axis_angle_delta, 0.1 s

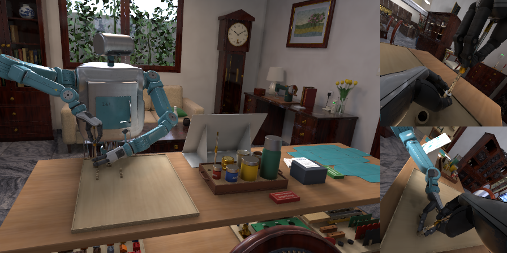R 439 -152 966, 0 -1 -100, 66 76 -1, 3, tips 14 37 124, 25 56 126, 6 53 125. L 443 -148 865, -52 -74 -42, -82 57 0, 10, tips 15 -34 124, 24 -58 125, 6 -60 125. Base. Camera 1660 -302 1391, -85 45 -28, 45 89 6

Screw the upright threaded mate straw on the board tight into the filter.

right position: 0.0 0.0 -0.1; rotation: 0.00 0.00 -1.00 18.3; gripper: 0.0; thumb: 0.3 1.3 -0.4; index: -0.2 -0.8 -0.3; middle: 0.0 -0.3 -0.2
left position: 0.1 0.0 0.0; rotation: -0.24 0.93 0.28 0.3; gripper: 0.0; thumb: 0.1 -1.5 -0.5; index: -0.1 0.6 -0.2; middle: 0.0 0.7 -0.3
base: 0.0 0.0 0.0
